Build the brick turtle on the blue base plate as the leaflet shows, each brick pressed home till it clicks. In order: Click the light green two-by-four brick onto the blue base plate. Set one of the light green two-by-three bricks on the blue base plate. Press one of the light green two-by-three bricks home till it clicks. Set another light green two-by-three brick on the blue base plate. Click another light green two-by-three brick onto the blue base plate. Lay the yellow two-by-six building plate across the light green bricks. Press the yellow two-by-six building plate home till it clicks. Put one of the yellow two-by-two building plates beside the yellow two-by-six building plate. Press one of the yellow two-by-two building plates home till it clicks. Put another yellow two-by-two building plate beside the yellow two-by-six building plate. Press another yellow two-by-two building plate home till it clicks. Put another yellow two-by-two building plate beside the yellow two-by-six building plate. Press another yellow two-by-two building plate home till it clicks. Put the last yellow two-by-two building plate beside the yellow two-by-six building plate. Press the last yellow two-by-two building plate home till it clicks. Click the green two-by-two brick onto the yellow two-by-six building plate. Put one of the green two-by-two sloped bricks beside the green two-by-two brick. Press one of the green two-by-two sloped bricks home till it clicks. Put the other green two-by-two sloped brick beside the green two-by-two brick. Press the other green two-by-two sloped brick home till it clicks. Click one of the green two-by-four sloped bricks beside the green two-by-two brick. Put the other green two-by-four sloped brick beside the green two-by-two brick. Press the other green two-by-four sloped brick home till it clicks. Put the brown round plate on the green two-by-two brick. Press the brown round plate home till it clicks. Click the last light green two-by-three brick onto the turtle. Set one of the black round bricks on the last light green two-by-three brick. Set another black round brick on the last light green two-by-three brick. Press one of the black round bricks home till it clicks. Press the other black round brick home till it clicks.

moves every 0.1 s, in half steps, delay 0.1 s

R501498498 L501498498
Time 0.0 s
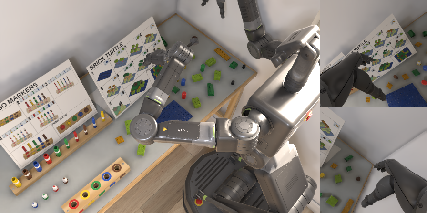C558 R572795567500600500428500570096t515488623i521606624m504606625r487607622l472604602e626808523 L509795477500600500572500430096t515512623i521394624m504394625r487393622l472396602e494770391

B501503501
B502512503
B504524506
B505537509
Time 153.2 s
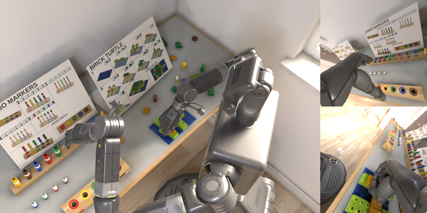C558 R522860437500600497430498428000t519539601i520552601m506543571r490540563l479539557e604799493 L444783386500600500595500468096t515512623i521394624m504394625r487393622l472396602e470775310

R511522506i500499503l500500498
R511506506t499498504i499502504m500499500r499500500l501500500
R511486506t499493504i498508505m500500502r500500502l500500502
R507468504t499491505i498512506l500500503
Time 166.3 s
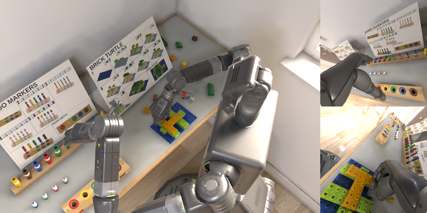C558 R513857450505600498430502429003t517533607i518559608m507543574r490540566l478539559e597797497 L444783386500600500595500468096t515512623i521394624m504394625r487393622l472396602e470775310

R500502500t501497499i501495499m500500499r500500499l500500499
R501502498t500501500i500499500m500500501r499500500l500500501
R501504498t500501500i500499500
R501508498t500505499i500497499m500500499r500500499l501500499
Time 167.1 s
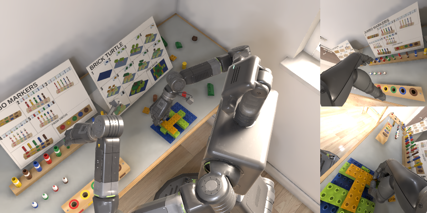C558 R512859450504600498430501429000t518536604i519555604m507544574r490540566l479539559e597799496 L444782386500600500595500468096t515512623i521394624m504394625r487393622l472396602e470775310

Ri499502503
Rt500502501i500499503m500500498r500500498l500500498
Rt500505500i500497502m500500497r500500497
Rm500500497l501500497
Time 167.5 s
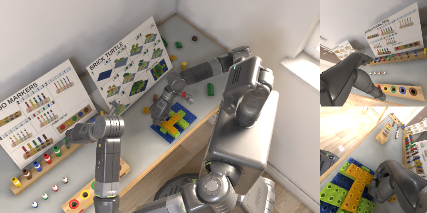C558 R512860450504600497430501429000t519537603i520554603m507544572r490540564l479539558e597799496 L444782386500600500595500468096t515512623i521394624m504394625r487393622l472396602e470775310

R506518501t499504501i500499502l501500499
R510498503t499496503i499505504m500499501r500500501l500500501
R510476503t499492504i498511505m499500502r500500502
R505460503t499489504i498512505r500500502l500500502
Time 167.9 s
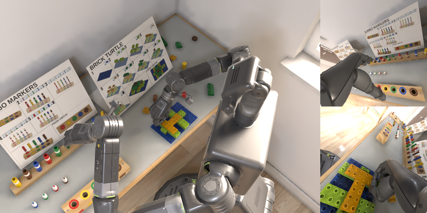C558 R513859450506600498430502429000t518539603i519555604m507544572r490540564l479539558e597799497 L444783386500600500595500468096t515512623i521394624m504394625r487393622l472396602e470775310

R500460500t499492502m500500502r500500502
R501476498
Rl500500501
hold
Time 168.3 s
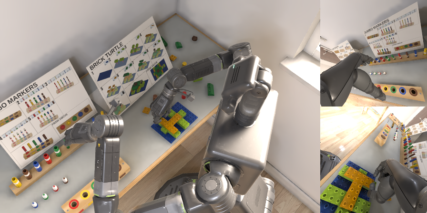C558 R513853450505600498430502429010t517529606i518565608m507543574r490540566l479539559e597796499 L444783386500600500595500468096t515512623i521394624m504394625r487393622l472396602e470775310

hold
R488490510502490501500t500497500i499503500
R477484522501480503500t500492501i499508500
R460488540501466503500t499489500i499510499
R449498552501456503500
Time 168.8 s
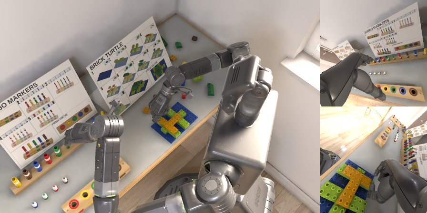C558 R510852453504600499436502423018t517524607i517570608m507543574r490540566l479539560e592795500 L444782386500600500595500468096t515512623i521394624m504394625r487393622l472396602e470775310

R441506559500452504500i499504500
R442514557499452506500
R453518545500458504500
R466518534500466504500
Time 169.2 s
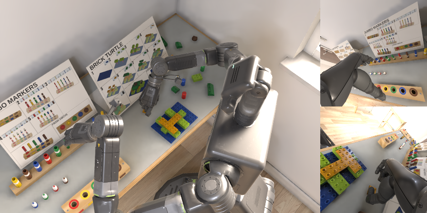C558 R499854465501600499464500407027t516518606i516576608m507543574r490540566l479539560e577798499 L444783386500600500595500468096t515512623i521394624m504394625r487393622l472396602e470775310

R483512518501480503500
hold
R501498498
hold
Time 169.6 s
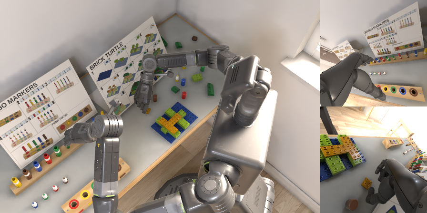C558 R495856469500600500476500403027t516518606i516576608m507543574r490540566l479539560e573799498 L444783386500600500595500468096t515512623i521394624m504394625r487393622l472396602e470775310

hold
R499512502500516500500
R496526503500528500500
R499540502500524500500
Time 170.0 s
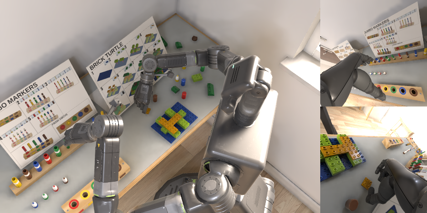C558 R495857469500600500473500404027t516518606i516576608m507543574r490540566l479539560e574799498 L444783386500600500595500468096t515512623i521394624m504394625r487393622l472396602e470775310

R500546500
R501542498
R501530498
R501514498502500501500
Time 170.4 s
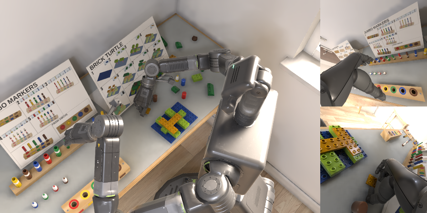C558 R494866469500600499463500407027t516518606i516576608m507543574r490540566l479539560e575803495 L444783386500600500595500468096t515512623i521394624m504394625r487393622l472396602e470775310

hold
hold
Rt500502500i500498500
Rt500505500i500495500
hold
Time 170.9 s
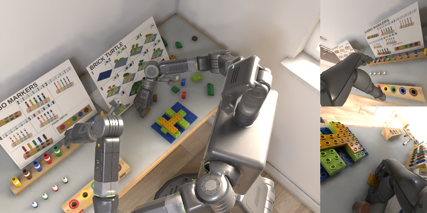C558 R494867469500600500463500407026t516519606i516575607m507543574r490540566l479539560e575803495 L444783386500600500595500468096t515512623i521394624m504394625r487393622l472396602e470775310

Ri501495500
Rt501502500i501496501
Ri501496501
Rt500502500i500496501
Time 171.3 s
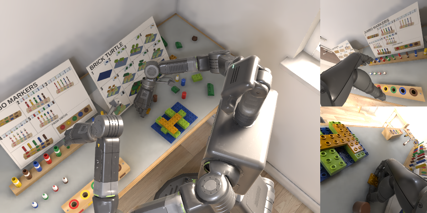C558 R494867469500600500463500407018t517523606i517569607m507543574r490540566l479539560e575803495 L444783386500600500595500468096t515512623i521394624m504394625r487393622l472396602e470775310

Rt501503500i500498500
Rt500502499i500498499r500500499
Rt501506498i501494497m500500497r500500497l500500498
Rt501510497i502490496
Ri502489496m500500497r500500497l501500497
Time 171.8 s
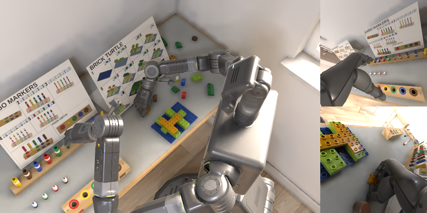C558 R495867469500600500463500407016t517525606i518567607m507544572r490540564l478539558e575803495 L444783386500600500595500468096t515512623i521394624m504394625r487393622l472396602e470775310

Rt501512496i502488495m500500497r500500497
Rm500500497r500500497l501501498
Rm500500497r500500497l501500498
Ri502487495m500500497r500500497l500500498
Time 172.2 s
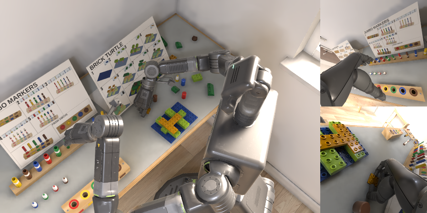C558 R494867469500600500463500407015t517525607i518567608m507544568r490540561l479540556e575803495 L444783386500600500595500468096t515512623i521394624m504394625r487393622l472396602e470775310

hold
Rm500500497r500501497l500500498
R501492498
R501478498m500500497l500501498
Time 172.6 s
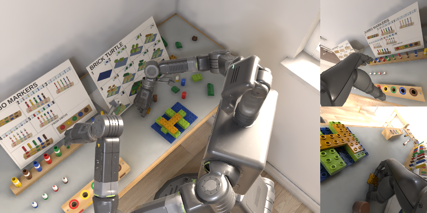C558 R495867469500600500463500407015t518525607i518567608m507544565r491540558l479540553e575803495 L444783386500600500595500468096t515512623i521394624m504394625r487393622l472396602e470775310

R506456497500504500500
R519438494500512500500t500512495m500501498r499501499
R546432491500522500500
R579440483500532500500r499501499l500501499
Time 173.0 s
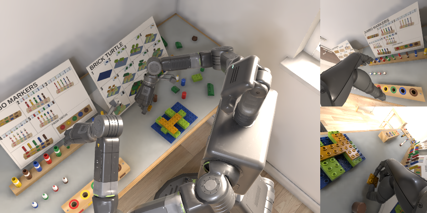C558 R498857468500600500456500410016t517525607i518567608m507544563r490541557l478541552e582798499 L444783386500600500595500468096t515512623i521394624m504394625r487393622l472396602e470775310

R603460478500536500500
R607486473498534499500
R595510476498528499500r500502499
R568524482499524497500
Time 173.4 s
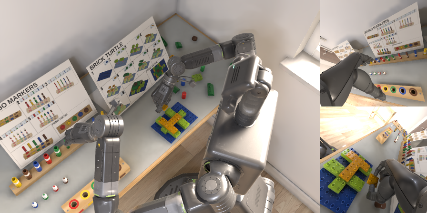C558 R517852464500600500438500422016t517525607i518567608m507545562r490542556l478542551e599787504 L444782386500600500595500468096t515512623i521394624m504394625r487393622l472396602e470775310

R542524489501516498500
R519514494
hold
hold
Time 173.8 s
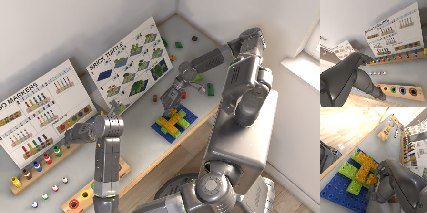C558 R524856463501600500431501428016t517525607i518567608m507545562r490543555l478542551e607781505 L444783386500600500595500468096t515512623i521394624m504394625r487393622l472396602e470775310

R499508497497502494500
R499514497497502489500
R499514497498502490500
R501508498
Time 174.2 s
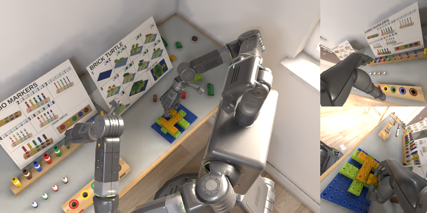C558 R524858462506600499430503428016t517525607i518567608m507545562r490543555l478542551e606783504 L444783386500600500595500468096t515512623i521394624m504394625r487393622l472396602e470775310

R502506496
R502506496
R503504499500496500500
hold
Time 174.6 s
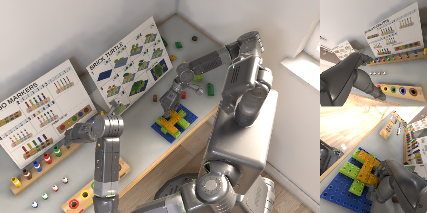C558 R525860462506600499431504428016t517525607i518567608m507545562r490543555l478542551e605785503 L444783386500600500595500468096t515512623i521394624m504394625r487393622l472396602e470775310

R503500499500502500500
R499500497500508500500
R497500496500502500500
R497500494500494500500
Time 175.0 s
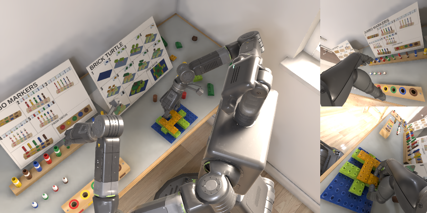C558 R525860462506600499430504429016t517525607i518567608m507545562r490543555l478542551e606785503 L444783386500600500595500468096t515512623i521394624m504394625r487393622l472396602e470775310

R499500497
R502502501500502500500
R502508501
R502514501
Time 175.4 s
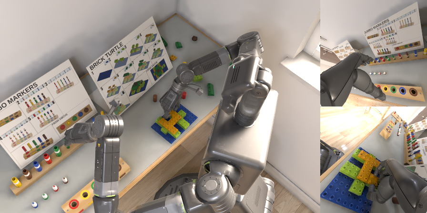C558 R524860462506600498430503428016t517525607i518567608m507545562r490543555l478542551e605785503 L444783386500600500595500468096t515512623i521394624m504394625r487393622l472396602e470775310

R502514501
hold
R500502500
R500496500
hold
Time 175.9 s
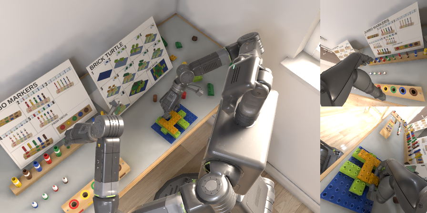C558 R524861462506600499430503428014t517526606i518566607m507545562r490543555l478542551e605785503 L444783386500600500595500468096t515512623i521394624m504394625r487393622l472396602e470775310

hold
hold
R501496498t501508497i501491497
Rt500503499i500497499
Rt500499500i500501500
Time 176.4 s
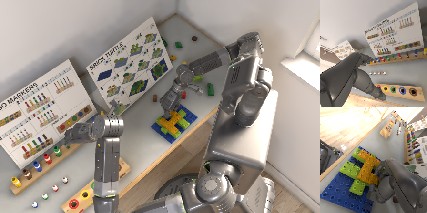C558 R525861462506600499430503428015t517526607i518566608m507545562r490543555l478542551e605785503 L444783386500600500595500468096t515512623i521394624m504394625r487393622l472396602e470775310

R500496500t500498500
R500490500t500497500i500501499
R501484498t500497500i500501499
R499478497t499495500i499505500m500500502r500499501l500499501
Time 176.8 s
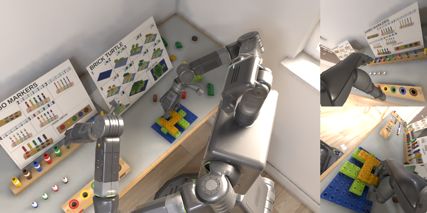C558 R525860462506600499430503428018t517523607i518568607m507545562r490543555l478542551e606784504 L444783386500600500595500468096t515512623i521394624m504394625r487393622l472396602e470775310

R499476497t499497499m500499506r500499502l500500503
R499482497t500499499m500498507r500499505l500499504
Rm500499507r500497505l501497504
Rm500500506r500498506l501498505
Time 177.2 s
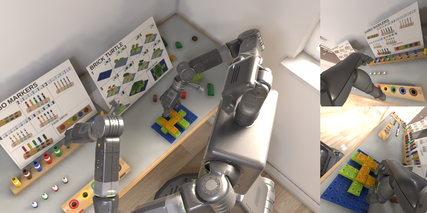C558 R524856462506600499430503429023t516520606i517573608m507543569r490542559l478541554e606782504 L444783386500600500595500468096t515512623i521394624m504394625r487393622l472396602e470775310

R500498500r500499505
hold
Rt500505500i500494500m500500501r500500503l501500502
R501500498t501511500i501489500
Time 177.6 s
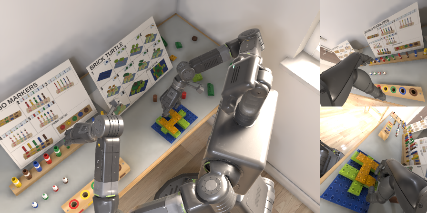C558 R524856462506600498430503428023t517521606i517573608m507543573r490540565l478539559e606782505 L444783386500600500595500468096t515512623i521394624m504394625r487393622l472396602e470775310

R501502498t501511500i501488500
Rt501508500
R501502498t500505500i500495500
R501502498t500504500i500497500
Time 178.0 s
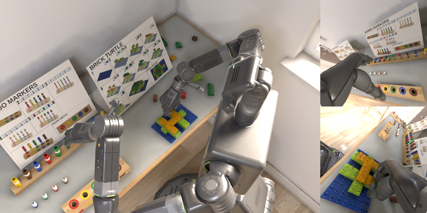C558 R525857462506600499430503428005t518532606i518561608m507543574r490540566l479539560e606782504 L444783386500600500595500468096t515512623i521394624m504394625r487393622l472396602e470775310

R501502498t500496500
R501502498t500498499i501495498m500500499r500500498l500500498
R501502498t500501500i500499500m500500501r500501500l500500499
R501502498r500500501l500501500
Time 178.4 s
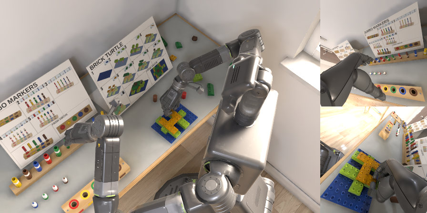C558 R525857462506600499430503428004t517531606i518558608m507543574r490540566l479539560e606783504 L444783386500600500595500468096t515512623i521394624m504394625r487393622l472396602e470775310

R499504497t500501500r500500501l500500501
R499510497t500502499i500498499m500500499r500500499l501500500
R501520498t501504498i501495498m500500497r500500497l500500497
R502532501t501505497r500500497l501500497
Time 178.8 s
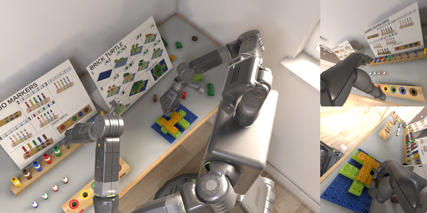C558 R525859462506600498430503429000t518535606i519556606m507543574r490540566l479539559e606784504 L444782386500600500595500468096t515512623i521394624m504394625r487393622l472396602e470775310

R504532502t500502499i500499500m500500497r500500497
R507530504t500500501m500500497r500500497l501501498
Ri499502505m500500497r500500497l500500498
R509524505t500497504i499501506m500500497r500500497l500500498
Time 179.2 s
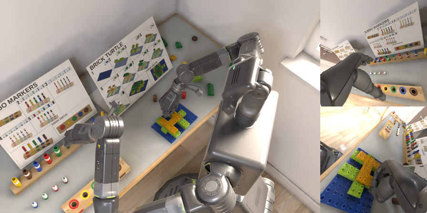C558 R524860461505600498430502429000t518539601i520552601m507543570r490540562l479540556e605785503 L444783385500600500595500468096t515512623i521394624m504394625r487393622l472396602e470775310

Rm500500497l500500498
R509522505t500497503i500500503
R509506505t500496503i499504504m500500501r500501501l500500501
R511486506t499494505i498510506m499501504r500500502l501499502
